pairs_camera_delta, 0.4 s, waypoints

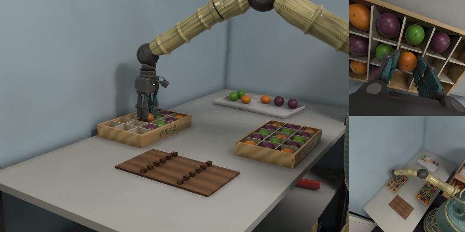R -107 -12 1718, -3 96 27, -56 21 -80, 45. Base. Camera 1321, 3 -96 -28

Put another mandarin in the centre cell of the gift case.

position x=+0 y=+8 z=+2 rotation rx=+0.1 ry=+0.0 rz=+0.1 grip=-2 | base forward=+0 left=+0 turn_left=+0.0
